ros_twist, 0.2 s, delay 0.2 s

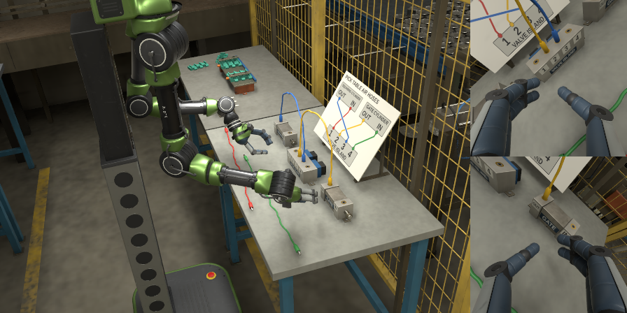R 479 -303 958, 75 26 -60, 60 -65 47, 27, tips 0 -23 146, 12 22 147, -12 22 147. L 456 83 958, 77 -27 -58, -59 -66 -47, 28, tips 0 23 145, 12 -22 147, -12 -22 147. Base. Camera -26 -1524 2003, 18 82 -54, 96 -26 -9

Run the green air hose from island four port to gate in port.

right_twist: {linear: {x: -0.083, y: -0.121, z: -0.027}, angular: {x: -0.63, y: 0.46, z: 0.40}}
right_gripper: {position: 0.027}
right_thumb: {thumb_x: 0.000, thumb_y: 0.000, thumb_z: 0.000}
right_index: {index_x: 0.000, index_y: 0.000, index_z: 0.000}
right_middle: {middle_x: 0.000, middle_y: 0.000, middle_z: 0.000}
left_twist: {linear: {x: -0.067, y: 0.078, z: -0.021}, angular: {x: 0.62, y: 0.49, z: -0.42}}
left_gripper: {position: 0.028}
left_thumb: {thumb_x: 0.000, thumb_y: 0.000, thumb_z: 0.000}
left_index: {index_x: 0.000, index_y: 0.000, index_z: 0.000}
left_middle: {middle_x: 0.000, middle_y: 0.000, middle_z: 0.000}
cmd_vel: {linear: {x: 0.000, y: 0.000}, angular: {z: 0.00}}
